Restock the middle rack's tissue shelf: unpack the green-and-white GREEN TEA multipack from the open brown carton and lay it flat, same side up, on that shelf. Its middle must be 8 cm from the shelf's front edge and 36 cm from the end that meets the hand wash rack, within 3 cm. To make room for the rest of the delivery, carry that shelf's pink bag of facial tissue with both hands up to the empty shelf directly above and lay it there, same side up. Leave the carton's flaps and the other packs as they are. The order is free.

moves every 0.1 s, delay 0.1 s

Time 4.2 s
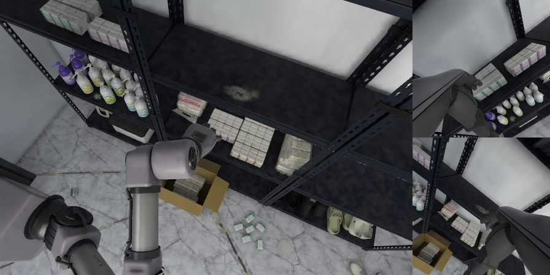C565 R498659317500600500541500591096t515488623i526605624m505606625r484606622l460602603e473639219 L322659458500600500460500409096t515512623i526395624m505394625r484394622l460398603e282618361

hold
B500497500
B498488500
B496475500
B495463500
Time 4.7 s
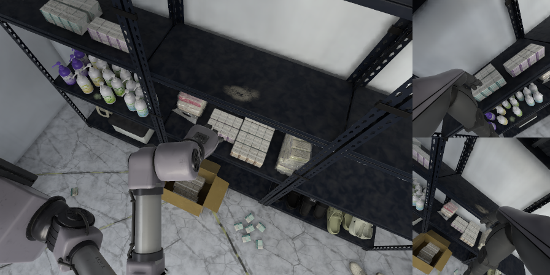C565 R500659316500600500541500591096t515488623i526605624m505606625r484606622l460602603e475639218 L324659456500600500460500409096t515512623i526395624m505394625r484394622l460398603e284618360

B494453500
B493445500
B491439499
B491436499
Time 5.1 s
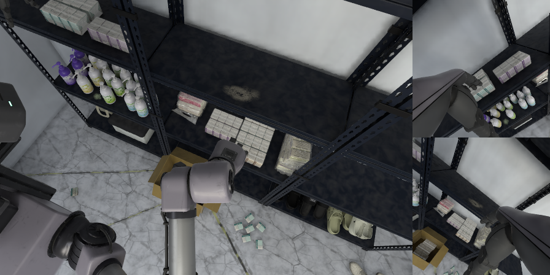C565 R521659303500600500541500591096t515488623i526605624m505606625r484606622l460602603e496639204 L346659443500600500459500409096t515512623i526395624m505394625r484394622l460398603e306618347

B491435500
B491434500
B491438500
B492446500
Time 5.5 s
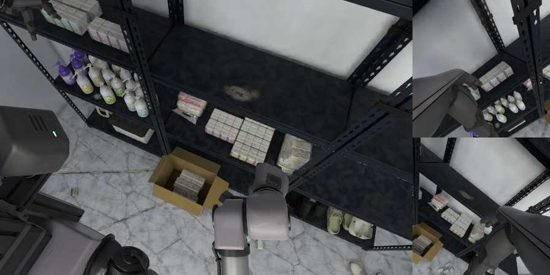C565 R542659289500600500541500591096t515488623i526605624m505606625r484606622l460602603e514640193 L367659430500600500459500409096t515512623i526395624m505394625r484394622l460398603e324618336

B494455500
B495463500
B497475500
B498487500
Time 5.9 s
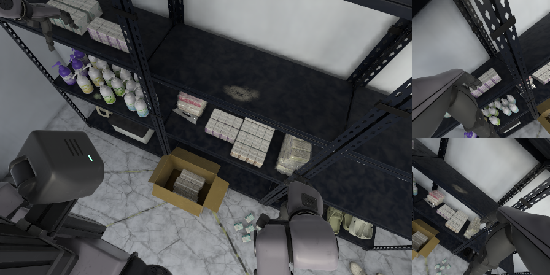C565 R558659280500600500541500591096t515488623i526605624m505606625r484606622l460602603e532640182 L382659420500600500459500409096t515512623i526395624m505394625r484394622l460398603e341618325

hold
hold
hold
hold
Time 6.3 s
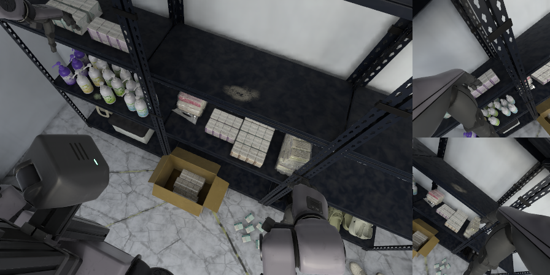C565 R559659279500600500541500591096t515488623i526605624m505606625r484606622l460602603e535640180 L384659420500600500459500409096t515512623i526395624m505394625r484394622l460398603e344618323

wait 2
Lr500502500
Lr502525500l502510504
Lr505555484l508539504
Lr505560458l512561482
Lr502539446l510552455
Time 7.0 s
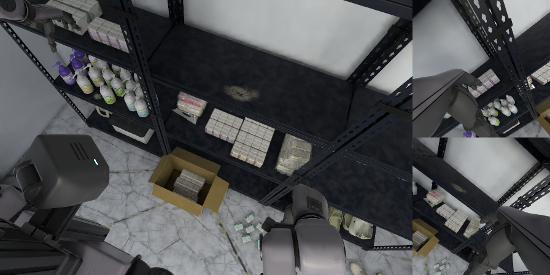C565 R559659279500600500541500591096t515488623i526605624m505606625r484606622l460602603e534639180 L384659419500600500459500409096t515512623i526395624m505394625r486421621l463412608e344618323

Lr500512463l504525457
Lr500502484
Lr500500495l500500493
Ll500500495
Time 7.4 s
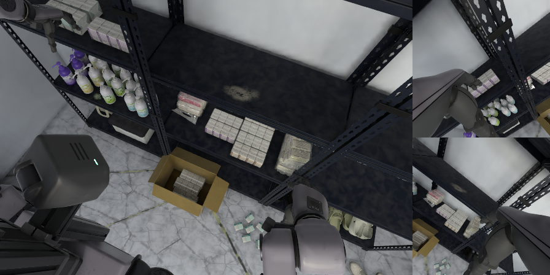C565 R559659279500600500541500591096t515488623i526605624m505606625r484606622l460602603e535639180 L384659419500600500459500409096t515512623i526395624m505394625r489459569l473462564e344618323

Rr500498500
Rr502475500l502490504
Rr505445484l508461504
Rr504441458l512439482
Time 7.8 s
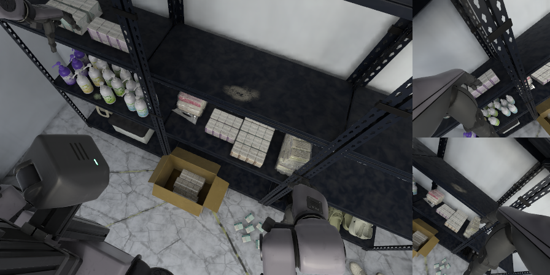C565 R559659279500600500541500591096t515488623i526605624m505606625r484600622l461600604e535639180 L384659419500600500459500409096t515512623i526395624m505394625r489460566l473462559e344618323

Rr502461446l510448455
Rr500488463l504475457
Rr500498484
Rr500500495l500500493
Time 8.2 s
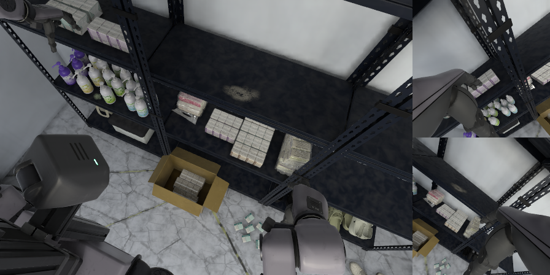C565 R559659279500600500541500591096t515488623i526605624m505606625r489541570l473537566e535639180 L384659419500600500459500409096t515512623i526395624m505394625r489460566l473462559e344618323

R500502501l500500495 L499502500500500499500
R501508503500500502500 L493509502499500497500
R503515506499500505500 L485517504499499494500
R504524511499500508500 L478528506499499490500
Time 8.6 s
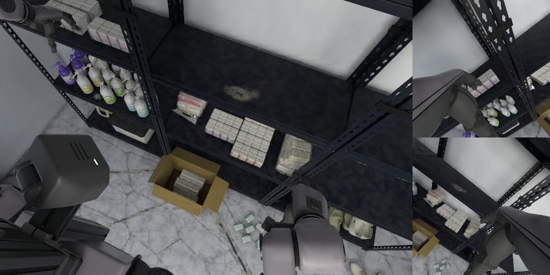C565 R559661279498600500541501591096t515488623i526605624m505606625r489540566l473537560e538643182 L382662420503600499460501409096t515512623i526395624m505394625r489460566l473462559e340620324

R506532514499501510500 L473537506499498486500
R507543518498501512500 L467551505499497480500
R507548520498502513500 L467558504500495477500
R506551521498504514500 L470566501500493474500
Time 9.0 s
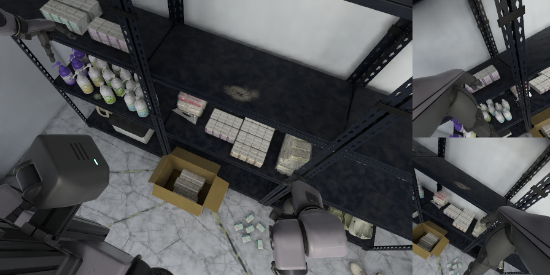C565 R561674285485599498541508591096t515488623i526605624m505606625r489540566l473537559e547654187 L372676422522597499463508407096t515512623i526395624m505394625r489460566l473462559e326631324

R506552522499505514500e524557527 L474568499501492473500
R505551522498506513500e518562527 L481565496503490473500
R503551522498507513500e513566530 L486562495503487474500
R502551523498508513500 L491559494503484474500
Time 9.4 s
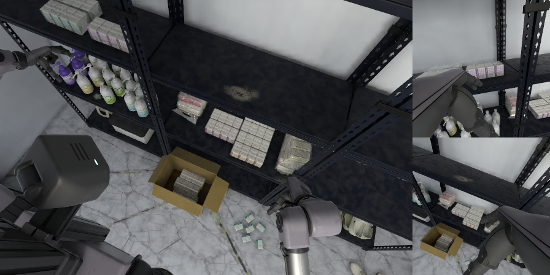C565 R562695294464593497544520588096t515488623i526605624m505606625r489540566l473537559e557678198 L363703422557582506479521404096t515512623i526395624m505394625r489460566l473462559e304662320

R501552523498510513500 L496557494502483475500e486591473
R500552524498511512500 L499553495502481476500e497586472
R499551525497512512500 L500553496500478477500e509588470
R497551525496513512500 L502554496497476479500
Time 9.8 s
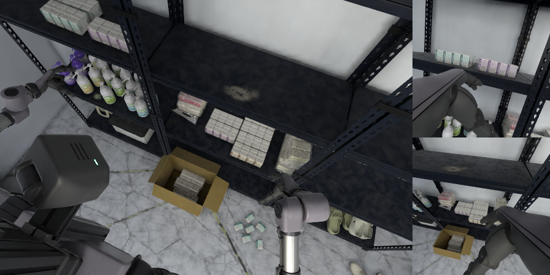C565 R562716304446584501551531580096t515488623i526605624m505606625r489540566l473537559e557705211 L361725420579556526512527405096t515512623i526395624m505394625r489460566l473462559e297699310

R496550525496513512500 L506555496495475481500
R494549524495514511500 L510555497492475482500
R492549524494515511500 L514559496488475483500
R489549524493515511500 L520562495484476486500
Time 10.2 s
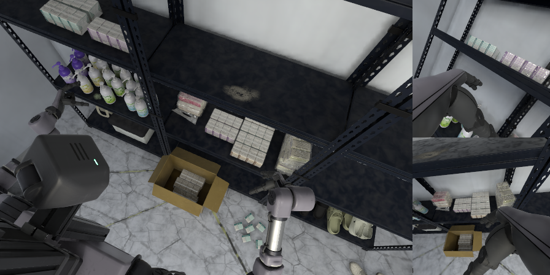C565 R560737315433573507558546567096t515488623i526605624m505606625r489540566l473537559e548728226 L363747420578535552551512415096t515512623i526395624m505394625r489460566l473462559e312736298

R487548524492515510500 L526563494481479488500
R485547524491515510500 L532561492479483490500
R482548524490515510500 L538559490477487492500
R479546524489514509500 L543555488476491495500
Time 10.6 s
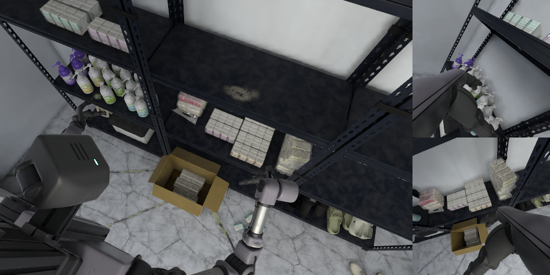C565 R553760326423562516561565544096t515488623i526605624m505606625r489540566l473537559e532745243 L375776417565538565575477438096t515512623i526395624m505394625r489460566l473462559e347761292

R476545523488514508500 L546550487476494496500
R473543522487514507500 L548546485477497497500
R471542521486513506500 L550542482477500498500
R469540520486512505500 L553537480477502499500
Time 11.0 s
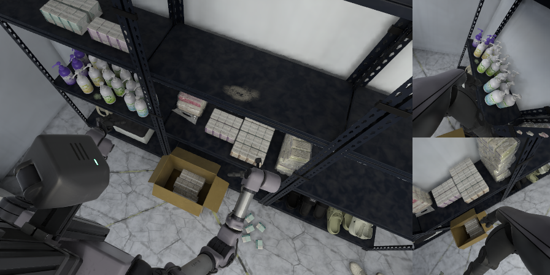C565 R544777335420556521560577522096t515488623i526605624m505606625r489540566l473537559e520751253 L393796412564552557577456454096t515512623i526395624m505394625r489460566l473462559e365765293

R466539520486511504500 L555532479476504499500
R463539518485511502500 L557529475476506500500
R461537517484510501500 L556525472476508501500
R460534515484509499500 L556520468476510501500
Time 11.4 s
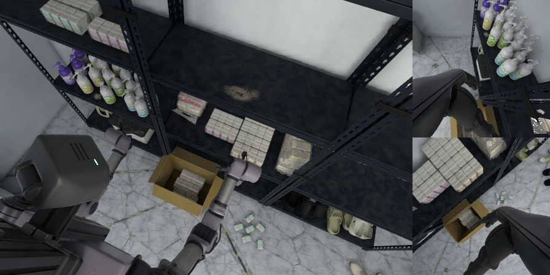C565 R527795343420556523556582492096t515488623i526605624m505606625r489540566l473537559e501753269 L419812401567568529574440470096t515512623i526395624m505394625r489460566l473462559e390762299

R458532515484508498500 L556515466475512502500
R454531514485507496500 L554511462474514504500
R455528512485506494500 L551506460474516505500
R460523508487504493500 L541501461477515505500
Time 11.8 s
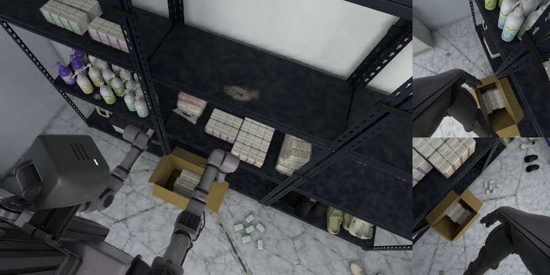C565 R512808348424562518556577470096t515488623i526605624m505606625r489540566l473537559e490751277 L440818387568574496572433479096t515512623i526395624m505394625r489460566l473462559e402757304

R466518507490502493500 L531497466480514505500
R474513504493501494500 L520496473484511504500
R481509503495501496500 L513496481488508503500
R491504502 L506498490494504502500
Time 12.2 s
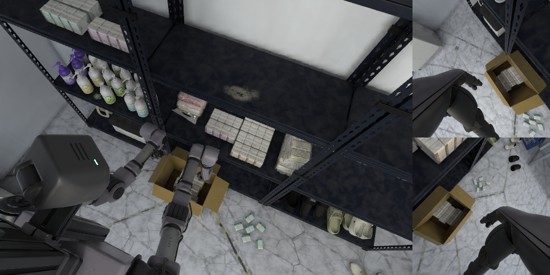C565 R497816351431572511561566456096t515488623i526605624m505606625r489540566l473537559e479747284 L454817371559571462572432485096t515512623i526395624m505394625r489460566l473462559e414748311

R497502500500500499500
hold
R500500499500500500500
hold
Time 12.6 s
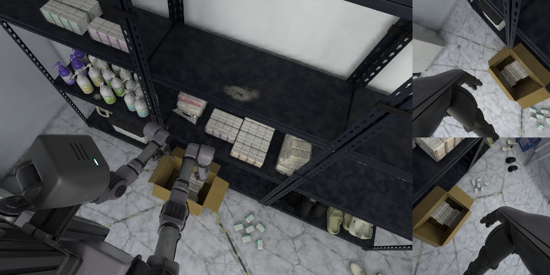C565 R495817351433573510563564455096t515488623i526605624m505606625r489540566l473537559e477746284 L456817368556570456573433486096t515512623i526395624m505394625r489460566l473462559e415746312

hold
R500500500 L499501501
R500500501
hold
